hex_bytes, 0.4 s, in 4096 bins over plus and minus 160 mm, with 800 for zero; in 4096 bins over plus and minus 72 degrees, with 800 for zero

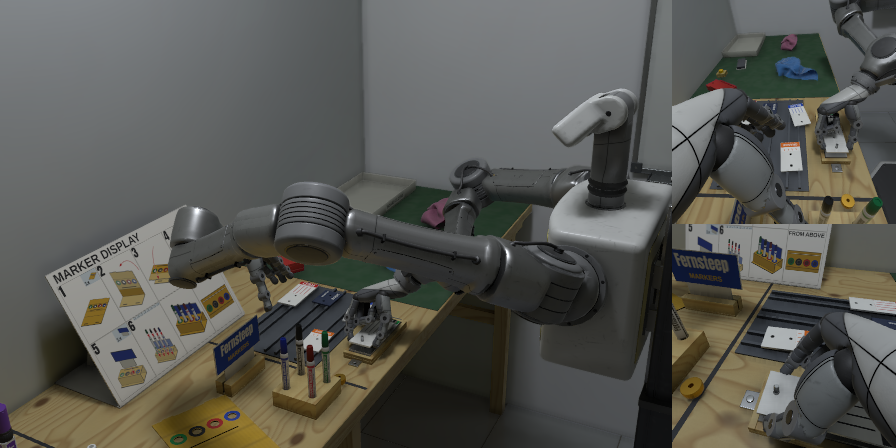R 27 877 1438, -27 85 -45, -84 2 54, 31, tips 13 17 134, 16 78 135, 7 49 68, -11 47 60. L -141 707 1354, 49 87 -9, -18 0 -98, 104, tips 9 10 133, 25 -112 135, 7 -113 135, -11 -113 131. Base. Camera 916, -1 39 92, 100 3 0

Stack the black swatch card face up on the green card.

7B8803866800800800D8E7FA7DA80D7F982780E800800800800800800800800800800800800000800800800800800800800800800800800800800800800
